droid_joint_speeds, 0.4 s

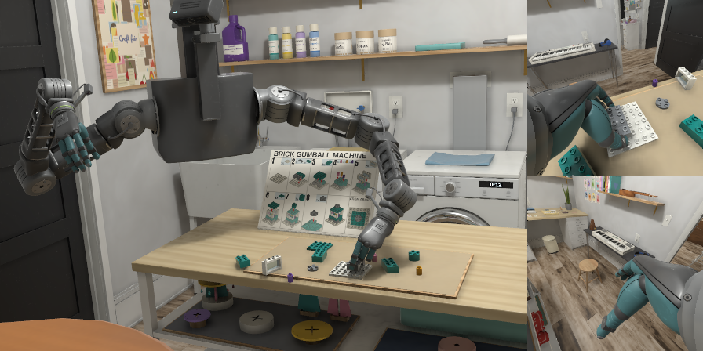R joints -12 60 52 135 83 -94 48, 380 -382 393, 11 41 -91, 97 -26 0, 96, tips 15 -12 123, 21 106 124, 4 106 125, -13 107 122. L joints 54 60 -78 80 123 -50 -42, 514 285 41, -30 -31 -90, -70 71 0, 39, tips 15 -9 124, 15 -82 126, 6 -45 63, -10 -42 56. Torso joints 437. Base. Camera 1935 -416 645, -93 29 -21, 31 95 -7

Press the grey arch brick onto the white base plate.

[0.00, 0.00, 0.00, 0.00, 0.00, 0.00, 0.00, 0.00, 0.000, 0.000, 0.000, 0.000, 0.000, 0.000, 0.000, 0.000, 0.000, 0.000, 0.000, 0.000, -0.02, -0.02, 0.01, -0.03, 0.02, 0.01, -0.03, 0.75, 0.000, 0.000, 0.000, 0.000, 0.000, 0.000, 0.000, 0.000, 0.000, 0.000, 0.000, 0.000, 0.000, 0.000, 0.000, 0.000]
